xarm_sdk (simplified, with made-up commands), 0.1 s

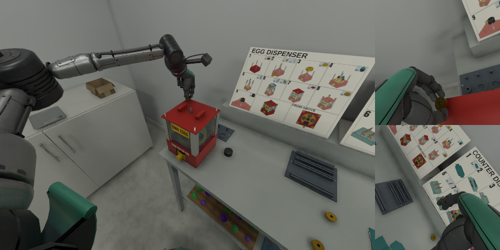R 458 -439 1087, -1 1 -100, 96 26 -1, 96, tips 15 -12 123, 24 106 124, 6 106 126, -10 41 66, -22 39 60. L 603 265 1026, -4 1 -100, -99 -12 3, 18, tips 16 -29 124, 24 -61 125, 5 -62 124, -10 -41 58, -21 -40 53. Base. Head 25 34. Camera 132 38 1309, 68 35 -65, 42 -91 -5
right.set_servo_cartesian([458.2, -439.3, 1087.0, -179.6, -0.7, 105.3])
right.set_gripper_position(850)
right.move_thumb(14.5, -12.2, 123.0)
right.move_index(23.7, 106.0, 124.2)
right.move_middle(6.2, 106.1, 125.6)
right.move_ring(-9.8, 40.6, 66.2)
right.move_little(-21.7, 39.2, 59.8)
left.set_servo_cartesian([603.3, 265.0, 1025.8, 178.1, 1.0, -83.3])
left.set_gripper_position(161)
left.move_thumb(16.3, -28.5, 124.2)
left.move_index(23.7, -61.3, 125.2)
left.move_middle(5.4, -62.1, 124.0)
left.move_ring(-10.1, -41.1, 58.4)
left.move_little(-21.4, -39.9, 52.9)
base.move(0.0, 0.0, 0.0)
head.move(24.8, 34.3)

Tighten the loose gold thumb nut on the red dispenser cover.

right.set_servo_cartesian([458.8, -440.0, 1086.5, -179.6, -0.7, 105.3])
right.set_gripper_position(846)
right.move_thumb(14.6, -12.3, 123.2)
right.move_index(24.0, 106.4, 123.8)
right.move_middle(6.2, 106.3, 125.6)
right.move_ring(-9.9, 40.7, 65.5)
right.move_little(-21.5, 39.2, 59.9)
left.set_servo_cartesian([605.6, 263.2, 1026.0, 178.1, -0.1, -109.7])
left.set_gripper_position(30)
left.move_thumb(16.4, -42.6, 120.5)
left.move_index(22.5, -55.0, 123.5)
left.move_middle(6.3, -57.8, 122.3)
left.move_ring(-10.1, -42.0, 56.9)
left.move_little(-21.1, -40.2, 52.2)
base.move(0.1, -0.2, 0.0)
head.move(24.7, 34.3)
